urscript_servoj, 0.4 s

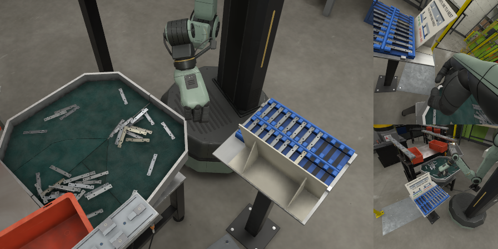R joints -46 -3 135 19 -98 -23, 292 338 122, -1 1 -100, 22 98 1, 6, tips 22 38 128, 24 74 131, 8 52 89, -14 49 80. Torso joints 452. Base. Camera 620 923 1010, -26 -52 -81, -89 45 -1
servoj([-0.7976, -0.0543, 2.3557, 0.3377, -1.7181, -0.4006])
rq_move(242)
set_thumb([0.022, 0.038, 0.128])
set_index([0.024, 0.074, 0.131])
set_middle([0.008, 0.052, 0.089])
set_ring([-0.014, 0.049, 0.080])
set_torso([0.452])
set_base([0.000, 0.000, 0.0000])

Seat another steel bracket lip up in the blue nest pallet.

servoj([-0.6050, 0.0432, 2.2331, 0.3310, -1.7032, -0.4307])
set_thumb([0.022, 0.038, 0.129])
set_index([0.024, 0.073, 0.131])
set_middle([0.008, 0.052, 0.090])
set_base([0.000, 0.000, 0.0001])
